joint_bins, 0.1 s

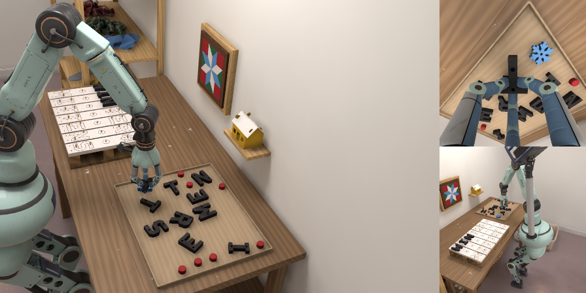R joints 28 15 122 7 35 -48, 333 -186 107, 0 0 -100, 97 25 0, 16, tips 0 -14 147, 13 8 146, -16 9 147. Torso joints 246. Base. Camera -41 -1250 1077, 42 70 -58, 88 -46 9

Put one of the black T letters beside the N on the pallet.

114 123 132 124 129 136 2 128 128 128 128 128 128 128 128 128 128 128 128 128
